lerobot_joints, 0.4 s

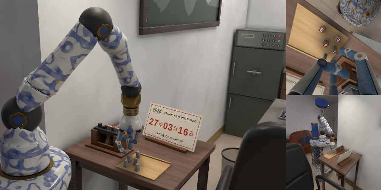R joints 55 34 37 119 -34 37 -82, 424 -168 62, 1 0 -100, 7 100 0, 36, tips 0 29 102, 21 12 147, -21 13 147. Torso joints 531. Base. Camera -551 -672 608, 87 41 -28, 43 -90 3
{"j1.pos": 55.3, "j2.pos": 34.5, "j3.pos": 36.6, "j4.pos": 118.7, "j5.pos": -33.8, "j6.pos": 36.8, "j7.pos": -81.9, "grip.pos": 25, "thumb_x.pos": 0.0, "thumb_y.pos": 28.8, "thumb_z.pos": 102.0, "index_x.pos": 21.5, "index_y.pos": 11.9, "index_z.pos": 146.6, "middle_x.pos": -21.5, "middle_y.pos": 12.6, "middle_z.pos": 147.0, "t1.pos": 531.3, "forward.pos": 0.0, "left.pos": 0.0, "turn_left.pos": 0.0}

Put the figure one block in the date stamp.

{"j1.pos": 54.7, "j2.pos": 35.7, "j3.pos": 35.4, "j4.pos": 118.4, "j5.pos": -34.9, "j6.pos": 35.8, "j7.pos": -81.5, "grip.pos": 25, "thumb_x.pos": 0.0, "thumb_y.pos": 28.8, "thumb_z.pos": 101.9, "index_x.pos": 21.9, "index_y.pos": 12.2, "index_z.pos": 147.0, "middle_x.pos": -21.5, "middle_y.pos": 12.7, "middle_z.pos": 147.1, "t1.pos": 531.3, "forward.pos": 0.0, "left.pos": -0.1, "turn_left.pos": 0.0}
